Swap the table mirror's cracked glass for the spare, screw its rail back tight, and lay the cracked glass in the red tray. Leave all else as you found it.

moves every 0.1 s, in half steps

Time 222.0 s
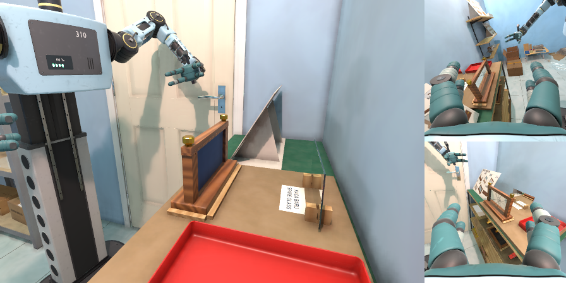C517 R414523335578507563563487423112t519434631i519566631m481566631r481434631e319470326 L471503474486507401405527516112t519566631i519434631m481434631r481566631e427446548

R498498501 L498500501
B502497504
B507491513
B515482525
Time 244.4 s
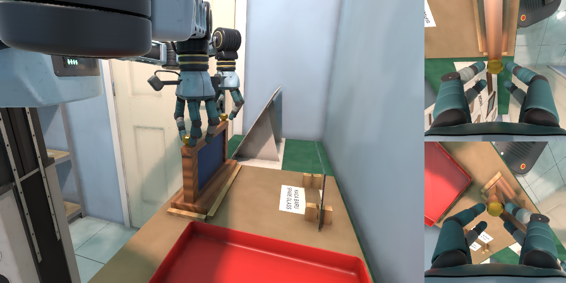C517 R488534364500600500452500587031t518476631i519523631m481523631r481477631e475486289 L508534429500600500407500537032t519524631i519476632m481477631r481523631e458487486

Rt500506500i500495500m500495500r500505500 Lt500496500i500506499m500505500r500495500
R499500498500498500500 L497500499500498500500
R498500501500494500500t500506500i500495500m500495500r500505500 L497500499500496500500t500496500
R498500501500492500500t500501500m500498500r500502500 L497500499500492500500t500496500i500505500m500505500r500495500
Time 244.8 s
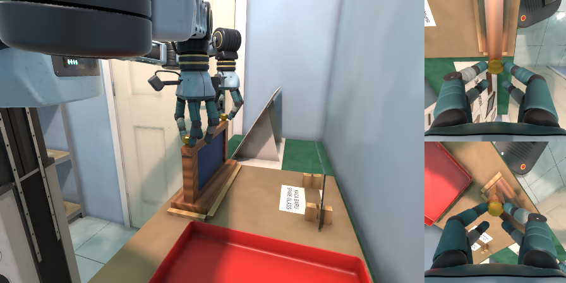C517 R489534364500600500450500587023t518481632i519520632m481519631r481481631e475486289 L508534429500600500406500535024t519520631i519480631m481481631r481519631e458487486

R497500502500484500500t500506498i500491497m500493498r500507498 L496500501500484500500t500498500i500501500m500501500r500499500
R495500503500474500500t500511495i500483493m500486494r500515494e502492499 L493500500500474500500t500496499i500508498m500507498r500493498
R492500506502452499500t500515493i500478490m500481491r500520491 L490500500500452500500t500491496i500516494m500514494r500486494
R488500508502428499500t500514494i500479491m500485493r500515493 L486500500500428500500t500487495i500522491m500519492r500481492
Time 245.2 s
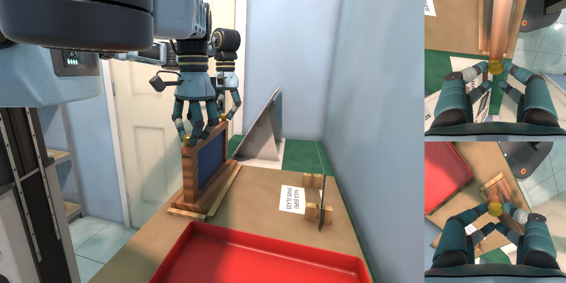C517 R488534364500600500435500576019t518482630i519518631m481507626r481494626e475486289 L507534429500600500402500518021t519518630i519482631m481490628r481510628e458487486

R485498510500398500500t500515495i500478491r500509496 L482498498499398498500
R480498509500372500500m500492497 L478498496499372498500t500486495i500521491r500490496e493500507
R476498507500356500500 L475498493500356500500e495498506
R473498504500348500500 L477498487500348500500
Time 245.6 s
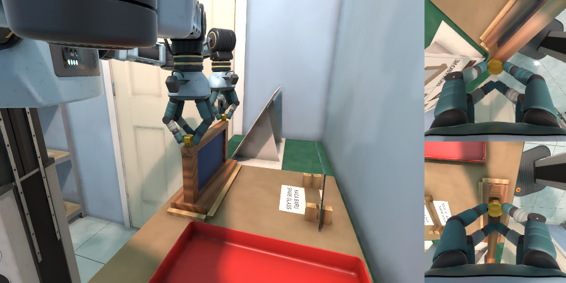C517 R485534366500600500401500515019t518482631i519518631m481506626r481494627e476485290 L504534428500600500414500449020t519518630i519482631m481494627r481506627e456487488

R473498496500346500500 L480498482500346500500
R473498492500346500500 L485498479500346500500
R477498487500346500500t500515495i500480492m500493497r500507497 L490498478500346500500
R479498483500346500500 L495498475500346500500
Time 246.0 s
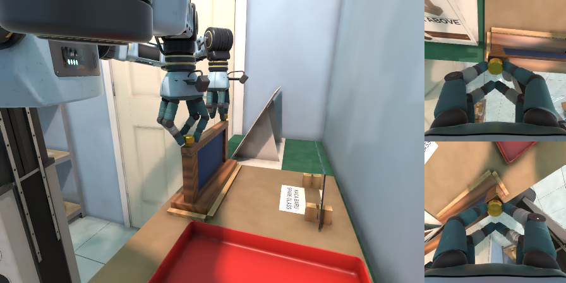C517 R482534365500600500426501433019t518482631i519518631m481506627r481494627e475484289 L502534425500600500484500401020t519518630i519482631m481494627r481505627e457488486

R484498480500346500500 L500498476500344500500
R487498477498346501500t500514495i500482493m500495498r500506498 L506498477499344498500
R493498476498346501500t500513495r500505498 L510498479499346498500
R497498475498346501500t500512496i500483494m500496499r500504499e489492481 L515498483500346500500
